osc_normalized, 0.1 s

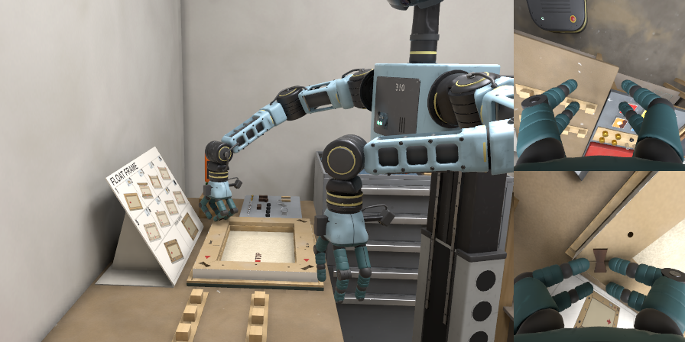R 486 -378 15, 3 3 -100, -47 88 1, 21, tips 19 -19 109, 19 18 109, -19 16 109, -19 -16 109. L 391 336 137, 0 0 -100, 0 100 0, 59, tips 18 38 131, 19 -38 131, -19 -38 131, -19 38 131. Base. Camera 716 1031 503, -24 -95 -22, -97 24 1

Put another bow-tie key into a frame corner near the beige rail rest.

[-0.009, -0.011, 0.075, -0.001, 0.002, 0.028, 0.69, 0.000, 0.000, 0.000, 0.000, 0.000, 0.000, 0.000, 0.000, 0.000, 0.000, 0.000, 0.000, 0.000, 0.000, 0.000, 0.000, 0.000, 0.000, -0.07, 0.000, 0.000, 0.000, 0.000, 0.000, 0.000, 0.000, 0.000, 0.000, 0.000, 0.000, 0.000, 0.000, 0.000, 0.000]
